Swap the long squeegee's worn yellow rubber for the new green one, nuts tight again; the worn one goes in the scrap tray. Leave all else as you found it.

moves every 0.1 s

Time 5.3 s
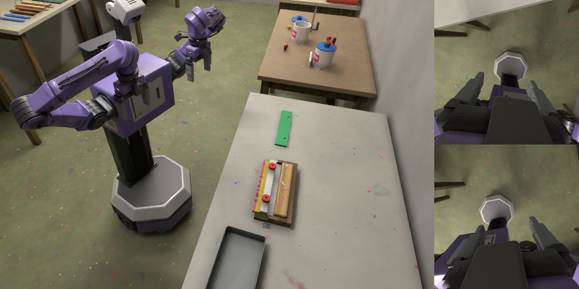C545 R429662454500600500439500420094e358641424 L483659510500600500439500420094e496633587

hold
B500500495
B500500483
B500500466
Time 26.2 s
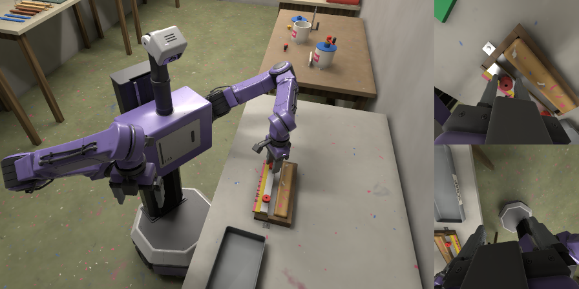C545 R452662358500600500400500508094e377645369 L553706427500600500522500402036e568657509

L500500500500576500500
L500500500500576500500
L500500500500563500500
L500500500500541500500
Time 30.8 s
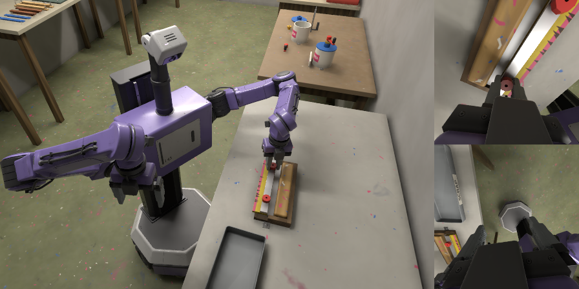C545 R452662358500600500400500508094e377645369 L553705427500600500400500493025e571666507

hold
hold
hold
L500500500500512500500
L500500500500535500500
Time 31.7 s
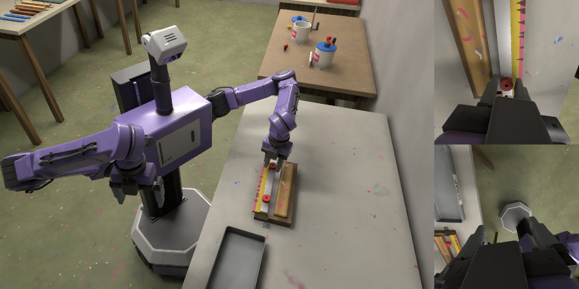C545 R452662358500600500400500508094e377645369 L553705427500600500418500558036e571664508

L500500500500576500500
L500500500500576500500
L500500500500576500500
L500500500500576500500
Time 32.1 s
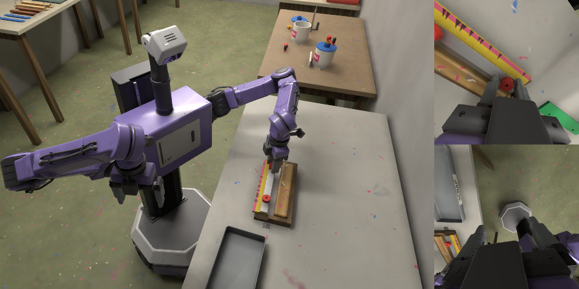C545 R452662358500600500400500508094e377645369 L553705427500600500489500599036e570662508

L500500500500576500500
L500500500500576499500
L500500500500575500500e499498500
L500500500500575500500
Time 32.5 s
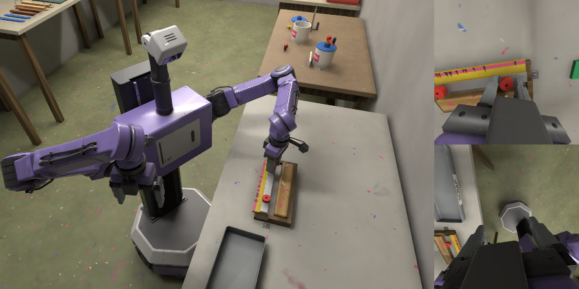C545 R452662358500600500400500508094e377645369 L553705427500600500566500575036e569660508

L500500500500576500500
L500500500500576500500
L500499500500576500500
L500499500500576500500
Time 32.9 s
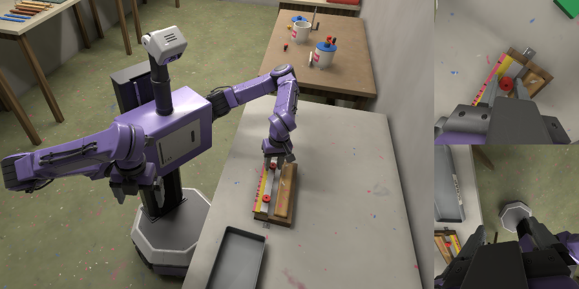C545 R452662358500600500400500508094e377645369 L553706427500600500600500501036e569659508

L500499500500576500500
L500500501500576500500
L500500500500575500500
L500500500500575500500
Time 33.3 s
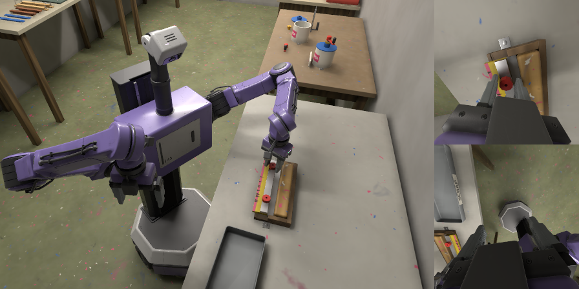C545 R452662358500600500400500508094e377645369 L553705427501600500568500426036e568657509

L500500500500575500500
L500500500500576500500e500499500
L500500500500576500500
L500500500500576500500
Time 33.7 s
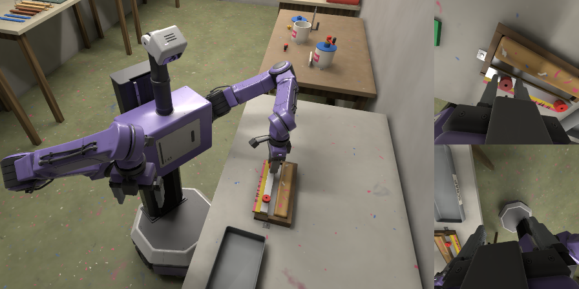C545 R452662358500600500400500508094e377645369 L553705427500600500491500400036e568657509

L500500500500563500500
L500500500500541500500
hold
hold
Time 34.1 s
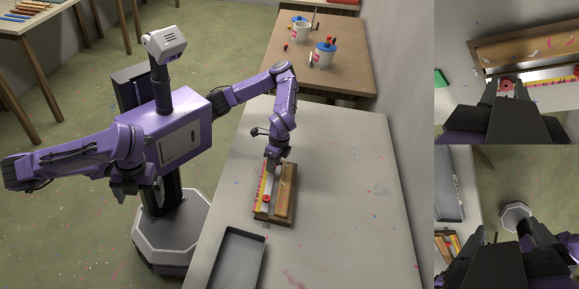C545 R452662358500600500400500508094e377645368 L553705427500600499439500420036e567656509

hold
hold
L500500501500500500464
hold
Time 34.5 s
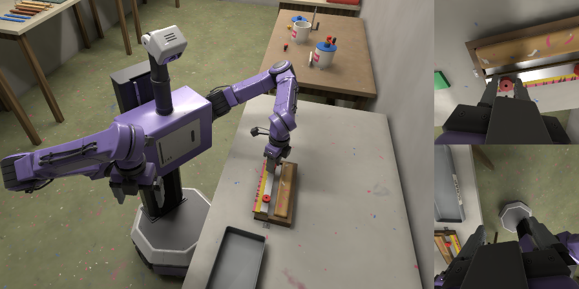C545 R452662358500600500400500508094e377645368 L553705427500600499439500421026e567656509

hold
hold
L500500500501496500500
L500500500501477500500
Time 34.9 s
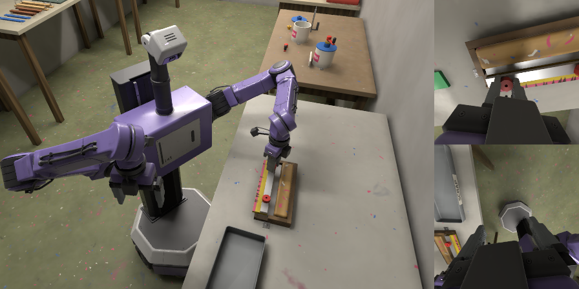C545 R452662358500600500400500508094e377645368 L553705427500600500440500420026e567656510

L500500500500454500500
L500500501500436500500
L500500501500428500500
L500500501500425500500
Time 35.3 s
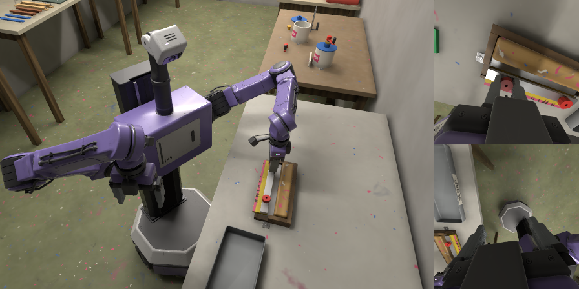C545 R452662358500600500400500508094e377645368 L553705427500600500502500400026e567656509

L500500501500424500500e502505498
L500500500500424500500
L500500500500424500500
L500500500500424500500
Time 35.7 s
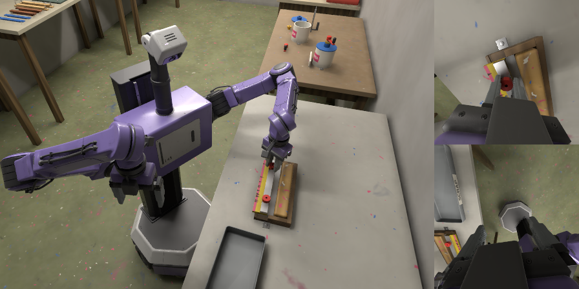C545 R452662358500600500400500508094e377645369 L553705427500600500576500435026e568658509

L500500500500424500500
L500500500500424500500
L500500500500425500500
L500500500500424500500e503507498
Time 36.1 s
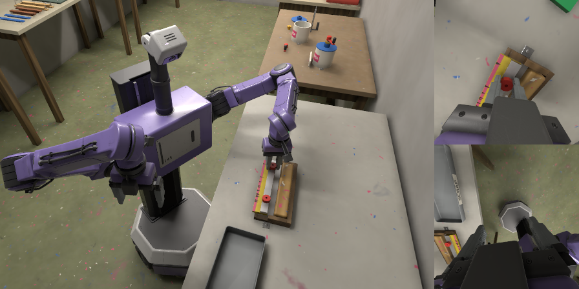C545 R452662358500600500400500508094e377645369 L553705427500600500599500513026e569659509

L500500500500424500500
L500500500500424500500
L500500500500424500500
L500500500500424500500
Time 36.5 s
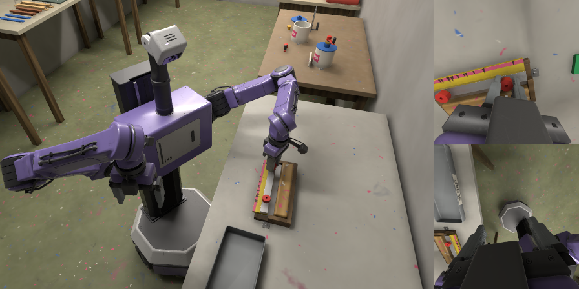C545 R452662358500600500400500508094e377645369 L553705427500600501557500582026e569661508

L500500500500424500500
L500500500500424500500
L500500500500424500500
L500500500500424500500
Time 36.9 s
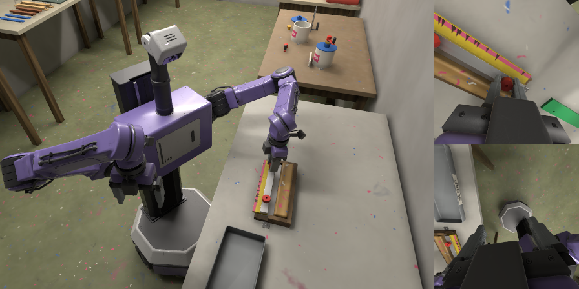C545 R452662358500600500400500508094e377645369 L553705427500600500477500597026e570662508

L500500500500424500500
L500500500500425500500
L500500500500425500500e503508498
L500500500500424500500
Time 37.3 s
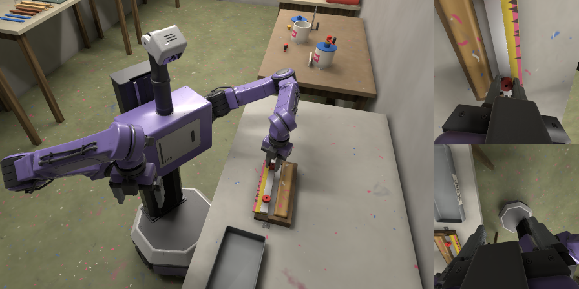C545 R452662358500600500400500508094e377645369 L553705427500600500412500548026e570664508

L500500500500428500500
L500500500500447500500
L500500501500470500500
hold
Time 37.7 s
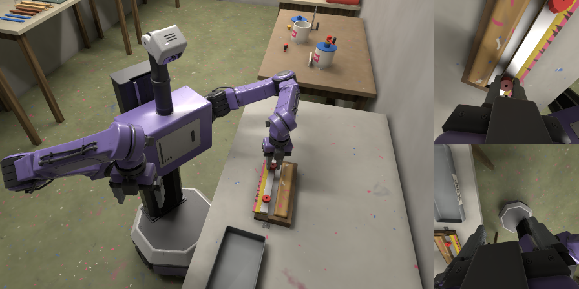C545 R452662358500600500400500508094e377645369 L553705427500600500400500494026e571665507

hold
hold
hold
L500500501500500500510
hold
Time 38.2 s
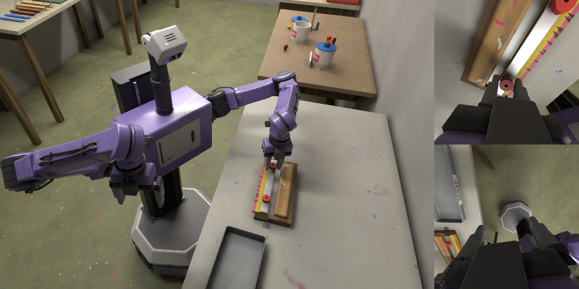C545 R452662358500600500400500508094e377645369 L553705427500600500400500493036e571666507

hold
hold
L500500499500513500500
L500500499500535500500
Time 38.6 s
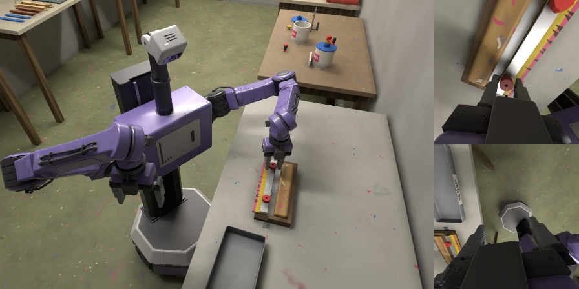C545 R452662358500600500400500508094e377645369 L553705427500600500400500499036e571666508

L500500500500556500500
L500499500500569500500
L500499500500574500500
L500500500500576500500
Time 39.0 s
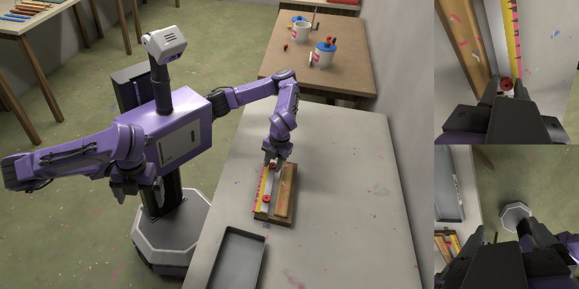C545 R452662358500600500400500508094e377645369 L553705427499600500425499566036e571664508

L500500500500576500500
L500500500500576500500
L500500500500576500500
L500500500500576500500
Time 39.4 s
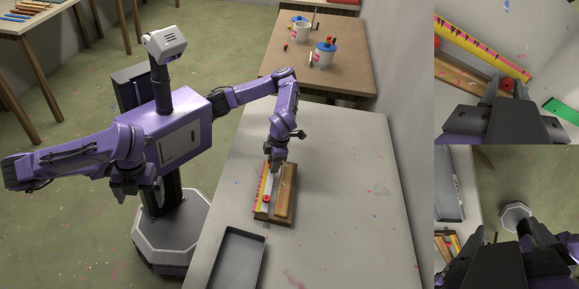C545 R452662358500600500400500508094e377645369 L553705427499600501499499600036e570661508

L500500500500575500500e499498501
L500499500500575500500
L500500500500575500500
L500500500500576500500
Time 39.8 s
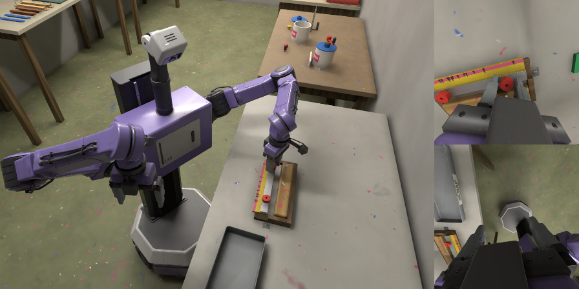C545 R452662358500600500400500508094e377645369 L553705427500600501573499568036e569660508

L500500500500576500500
L500499501500576500500
L500500500500576500500
L500500500500576501500
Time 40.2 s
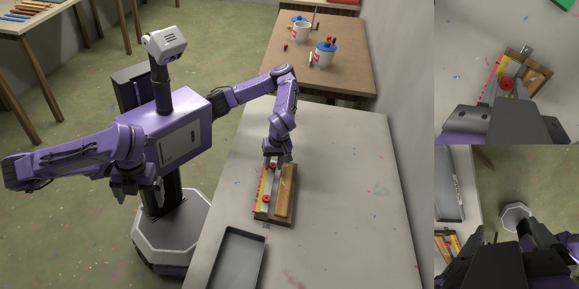C545 R452662358500600500400500508094e377645369 L553705427501600501600499491036e568659508

L500500500500576501500
L500500500500576501500
L500499500500576500500
L500500500500576500500
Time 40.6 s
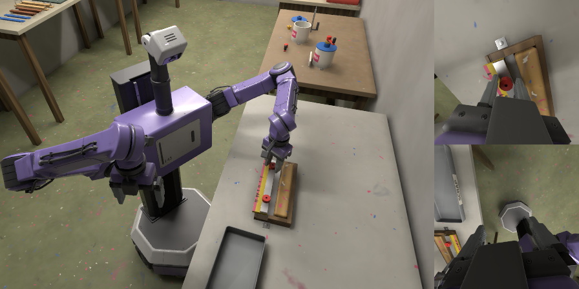C545 R452662358500600500400500508094e377645369 L553705427500600500559500420036e568657509

L500499500500575500500e500499501
L500500500500575500500
L500500500500563500500
L500500500500541500500
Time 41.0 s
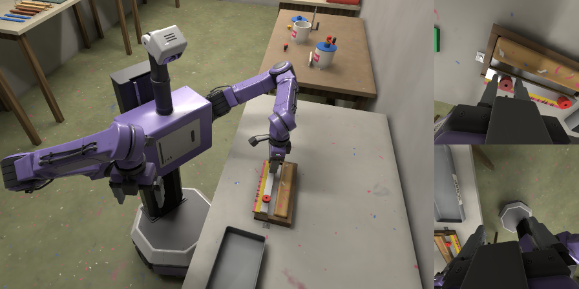C545 R452662358500600500400500508094e377645369 L553705427500600500486500401036e568657509

hold
hold
hold
hold
L500500500500500500464
